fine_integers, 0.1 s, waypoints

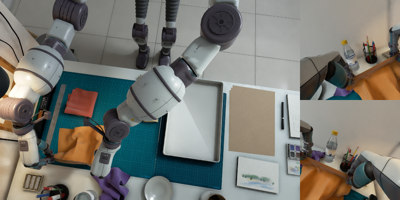R 944 -320 113, 13 21 -97, 99 3 14, 0, tips 21 48 154, 31 64 155, 6 60 154. L 945 -114 115, 12 -21 -97, -99 1 -13, 0, tips 24 -47 154, 31 -64 155, 6 -59 154. Base. Camera 924 78 1038, -29 -3 -96, -14 99 1
94414,-31962,11288,-21219,-22187,-3803,0,2129,4760,15403,3057,6354,15522,581,6023,15414,94511,-11426,11477,21422,-21846,3694,0,2358,-4691,15424,3053,-6426,15546,594,-5898,15399,0,0,0

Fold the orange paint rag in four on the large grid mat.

95969,-32251,9788,-21258,-22269,-4029,0,2259,6577,14778,2920,5097,15056,584,5625,15236,95997,-11219,9977,21525,-22049,3855,26,2245,-6240,14955,2934,-5267,15157,619,-5653,15270,-4,13,3
